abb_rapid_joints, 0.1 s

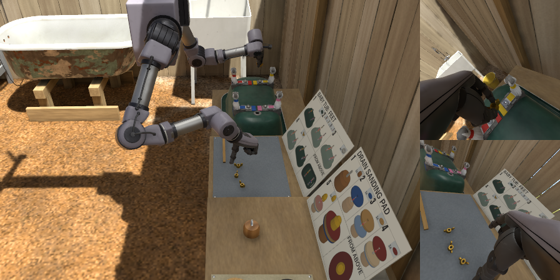R joints -31 44 132 40 -55 -5, 332 -321 168, 0 0 -100, 85 53 0, 71, tips 15 -12 123, 26 105 125, 5 44 74, -11 40 66, -27 38 59. L joints 10 20 93 -16 -91 71, 466 491 168, 0 0 -100, -26 -97 0, 2, tips 14 -35 124, 21 -59 125, 5 -45 63, -12 -43 56, -28 -40 51. Torso joints 589. Base. Camera 236 -1461 1111, -3 80 -60, 100 1 -3
T_ROB_R: MoveAbsJ [-30.7,44.5,132.3,39.9,-55.1,-4.9], vmax, fine, tool0;
T_ROB_R: g_MoveTo 71.5;
T_ROB_R: Set_thumb [14.7,-12.4,122.9];
T_ROB_R: Set_index [25.8,104.5,124.5];
T_ROB_R: Set_middle [5.0,43.6,74.2];
T_ROB_R: Set_ring [-11.3,40.0,65.8];
T_ROB_R: Set_little [-27.0,37.5,59.1];
T_ROB_L: MoveAbsJ [9.5,19.5,92.7,-15.9,-91.5,71.5], vmax, fine, tool0;
T_ROB_L: g_MoveTo 1.7;
T_ROB_L: Set_thumb [14.4,-35.0,124.2];
T_ROB_L: Set_index [21.5,-58.7,125.3];
T_ROB_L: Set_middle [5.0,-44.7,63.1];
T_ROB_L: Set_ring [-11.8,-43.1,56.0];
T_ROB_L: Set_little [-27.7,-40.0,50.9];
Set_torso [589.4];
Set_base [0.0,0.0,0.0];

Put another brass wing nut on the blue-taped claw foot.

T_ROB_R: MoveAbsJ [-29.3,40.0,129.4,39.9,-55.9,-9.7], vmax, fine, tool0;
T_ROB_R: g_MoveTo 60.0;
T_ROB_R: Set_thumb [14.7,-3.4,123.9];
T_ROB_R: Set_index [24.8,93.5,125.5];
T_ROB_R: Set_ring [-11.4,40.0,65.7];
T_ROB_R: Set_little [-27.4,37.7,58.7];
T_ROB_L: g_MoveTo 0.4;
T_ROB_L: Set_thumb [17.6,-49.8,119.3];
T_ROB_L: Set_index [20.6,-44.8,119.7];
T_ROB_L: Set_middle [5.0,-44.7,63.0];
T_ROB_L: Set_ring [-11.6,-42.4,55.8];
T_ROB_L: Set_little [-27.5,-40.1,50.9];
Set_base [0.0,-0.1,0.0];
